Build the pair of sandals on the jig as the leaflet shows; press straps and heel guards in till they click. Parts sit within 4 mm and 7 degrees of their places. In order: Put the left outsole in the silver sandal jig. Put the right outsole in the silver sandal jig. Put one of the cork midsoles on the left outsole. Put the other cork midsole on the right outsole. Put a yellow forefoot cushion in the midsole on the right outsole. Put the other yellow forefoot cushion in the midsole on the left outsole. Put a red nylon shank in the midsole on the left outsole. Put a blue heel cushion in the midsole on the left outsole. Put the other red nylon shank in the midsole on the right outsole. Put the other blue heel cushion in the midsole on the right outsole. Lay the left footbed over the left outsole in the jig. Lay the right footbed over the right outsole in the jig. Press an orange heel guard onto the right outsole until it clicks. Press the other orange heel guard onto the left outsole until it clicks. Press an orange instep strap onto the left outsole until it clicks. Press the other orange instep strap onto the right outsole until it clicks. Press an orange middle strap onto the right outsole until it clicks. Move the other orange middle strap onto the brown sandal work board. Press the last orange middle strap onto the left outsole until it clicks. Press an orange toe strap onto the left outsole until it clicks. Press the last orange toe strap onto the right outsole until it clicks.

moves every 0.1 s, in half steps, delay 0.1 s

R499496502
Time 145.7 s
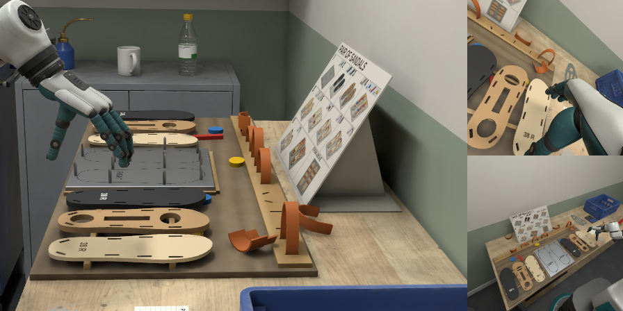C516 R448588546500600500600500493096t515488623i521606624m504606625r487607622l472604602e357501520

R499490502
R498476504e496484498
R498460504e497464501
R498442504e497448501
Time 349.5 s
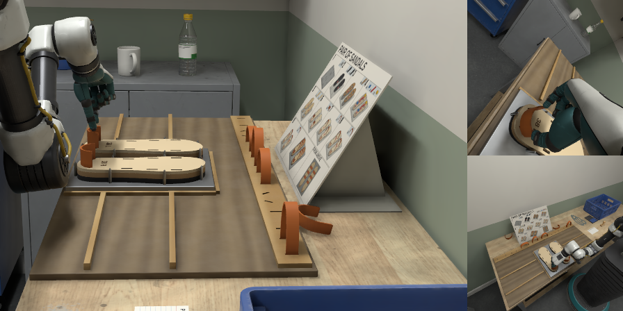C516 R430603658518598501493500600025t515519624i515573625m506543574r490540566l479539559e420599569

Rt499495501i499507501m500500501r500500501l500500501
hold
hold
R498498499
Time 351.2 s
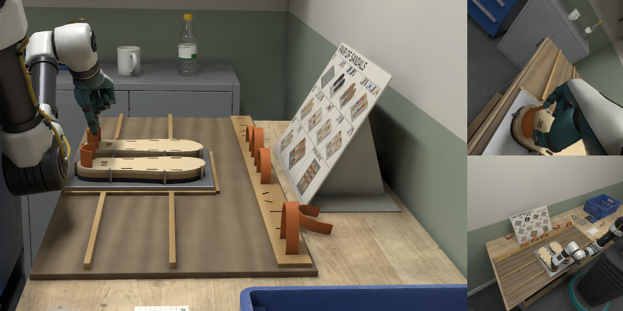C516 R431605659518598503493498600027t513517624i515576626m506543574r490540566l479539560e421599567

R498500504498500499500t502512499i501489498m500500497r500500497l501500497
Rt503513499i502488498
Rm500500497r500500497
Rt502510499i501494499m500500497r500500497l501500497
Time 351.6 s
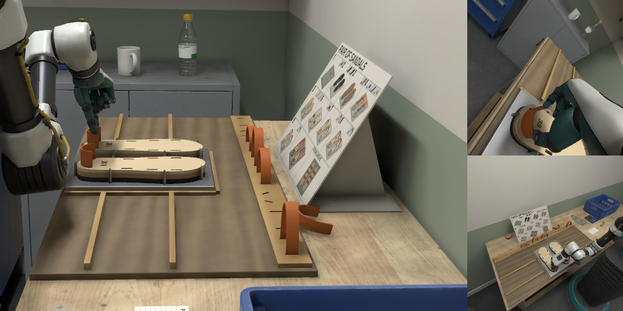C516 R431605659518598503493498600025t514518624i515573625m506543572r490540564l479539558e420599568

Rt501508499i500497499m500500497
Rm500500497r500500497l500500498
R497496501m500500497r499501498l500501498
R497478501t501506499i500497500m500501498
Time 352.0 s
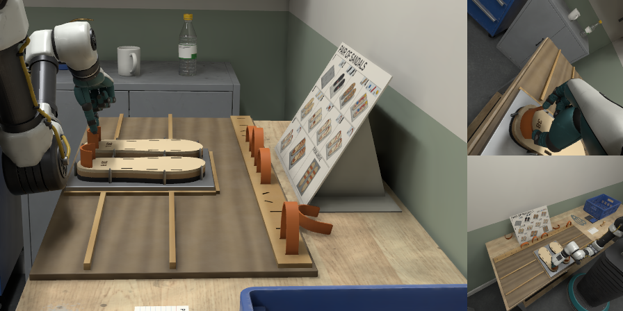C516 R431605659518598503493499600025t514518624i515573625m506543568r491540561l479539555e420599568

R497470501t501504500i500499501l500501499
R498476499502500501500t500496501i500505501m500500506r500499506l500499505
Rm500500506
Ri500503500m500500506
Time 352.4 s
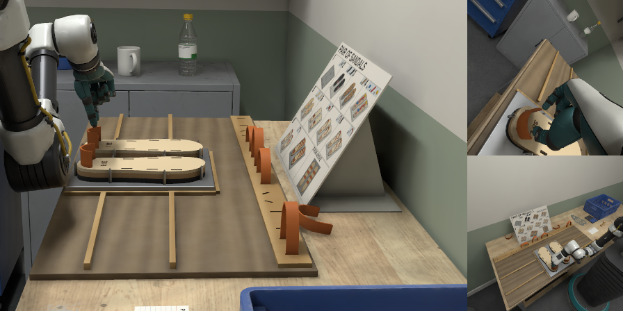C516 R431601659518598503493498600021t515522624i515572625m506544567r490541560l479540555e420599570

Rm500500503l500500502
Rr500500501
hold
R498496499
R498496499498500499500
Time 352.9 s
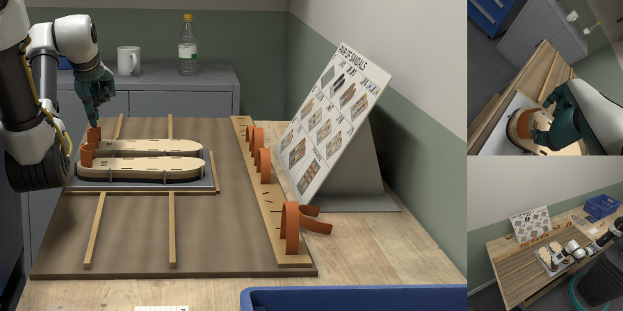C516 R431601659517598503493498600026t515519625i515575625m506544574r490540566l478539559e421599569

hold
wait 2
Rt500498500i500503501m500500502
Rt500491501i502511502m499501515
Rt500480501i504518501m498518538
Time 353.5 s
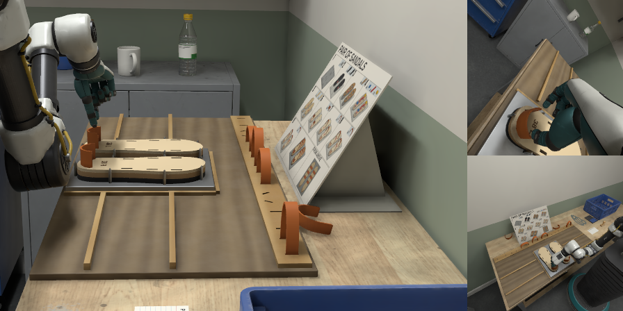C516 R431601659518598502493499600026t515518625i515576626m506543574r490540566l478539559e421599570

Rt500476499i507525498m499549547
Rt501481498i506517498m501558534
Rt500487497m502539514
Ri502505499m501519501
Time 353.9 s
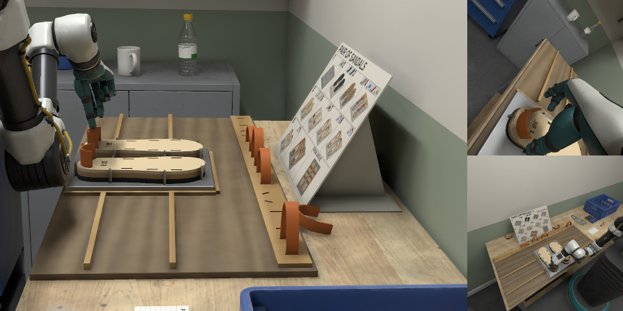C516 R431601659518598502493499600083t515495625i522601625m505585624r490540566l478539559e421599570

Rm500509499
R498496499
hold
hold
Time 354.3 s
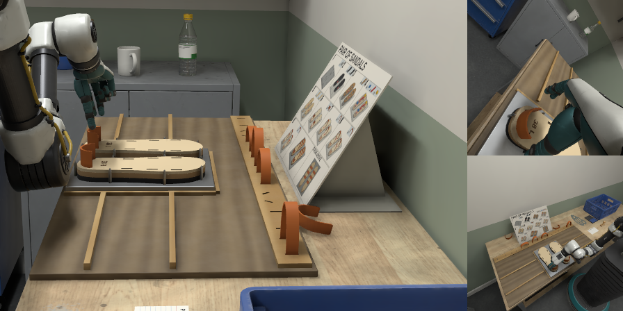C516 R431601659518598502493499600096t515488623i524606624m506605625r490540566l478539559e421599570

hold
R524496500t500510501i500491501m500490500
R555494500501500503500i500488501m500488500
R589494500500502504500t500509501i500494500m500494500
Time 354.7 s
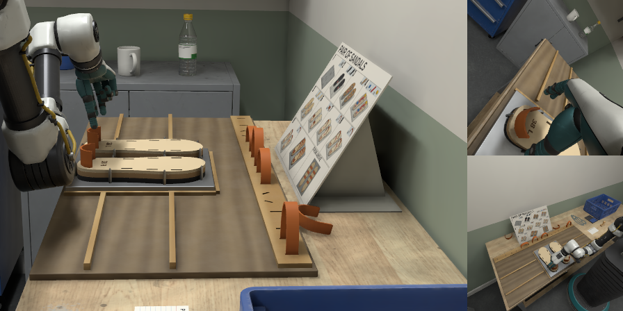C516 R433601659518598502493499600093t515493624i523600625m506601625r490540566l478539559e422598570

R605492499499500506500t500504501i500496500m500496501
R613492501499500506500t500507501m500497500
R615490502499500506500t500501500m500497500
R612490502501500507500
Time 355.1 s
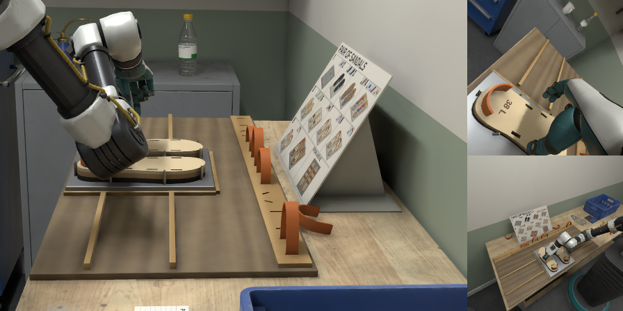C516 R454600660514599501494500600078t515501625i523594625m506594625r490540566l478539559e453588564

R610488502501500507500
R612490502501500507500t500499500
R615490502499500506500
R615492502499500506500
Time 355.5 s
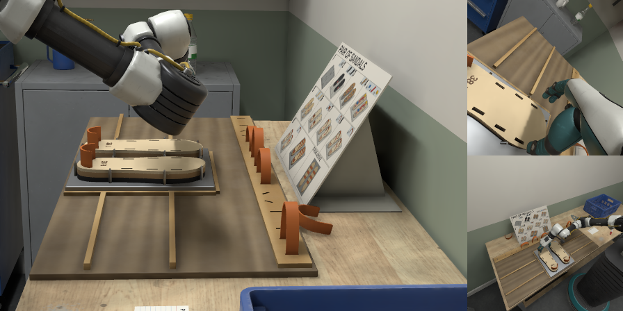C516 R475599661509600501493500600079t515500624i523594626m506594625r490540566l478539559e477566557

R615490502499500506500
R614492503499502506500
R615490504500502504500
R612492502500500504500
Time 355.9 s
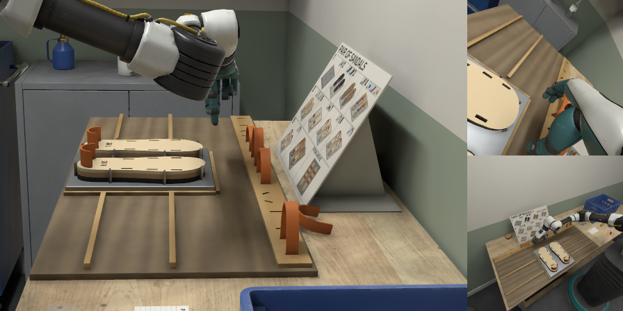C516 R497598661505600500494500600079t515500624i523594626m506594625r490540566l478539559e485552557

R606492500500500504500
R582494499500500504500
R560494500
R529496500
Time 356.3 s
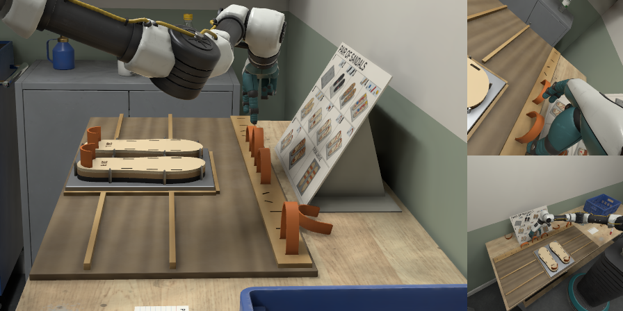C516 R517597662501600500494500600079t515500624i523594626m506594625r490540566l478539559e482553566

R510496498500500500500
hold
hold
hold
hold
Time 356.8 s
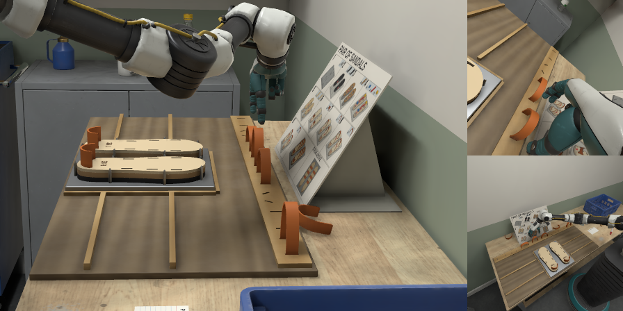C516 R519597662501600500494500600079t515500624i523594626m506594625r490540566l478539559e481553570

hold
R497494496
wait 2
R495496497
hold
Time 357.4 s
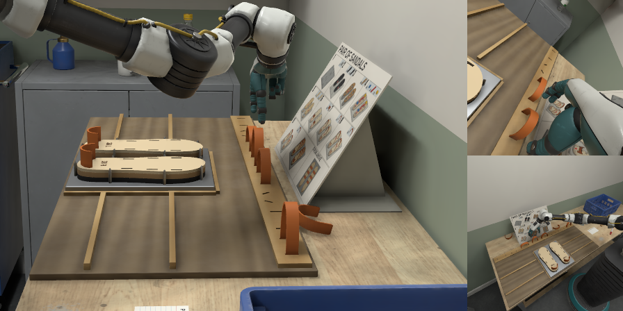C516 R520597662501600500494500600079t515500624i523594626m506594625r490540566l478539559e481553569

hold
R496518500501498498500
R496540505
R496562505
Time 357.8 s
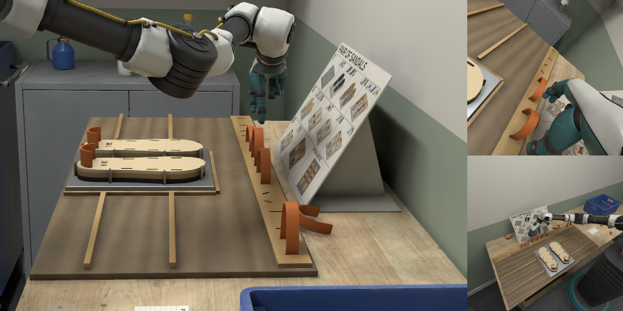C516 R519598662501600500494500600079t515500624i523594626m506594625r490540566l478539559e481554569

R497564501
R496562498
R497552496
R495540496
